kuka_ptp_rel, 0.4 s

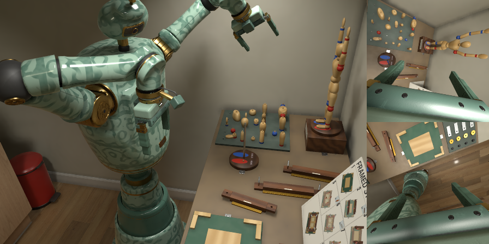R joints 3 129 26 129 164 -98 75, 296 -287 454, 0 0 -100, 0 -100 0, 110. L joints 141 46 -104 109 -136 128 -71, 465 280 543, 47 35 -81, 85 6 52, 110. Torso joints 400. Base. Camera 662 -902 953, -35 76 -54, 92 37 -7

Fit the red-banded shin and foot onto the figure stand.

R: PTP_REL {A1 0.09, A2 -0.11, A3 -0.09, A4 0.02, A5 -0.02, A6 -0.07, A7 -0.01}
L: PTP_REL {A1 0.02, A2 -0.08, A3 0.01, A4 0.00, A5 0.01, A6 0.05, A7 0.04}
SET_base({forward 4.3, left -0.4, turn_left -0.49})
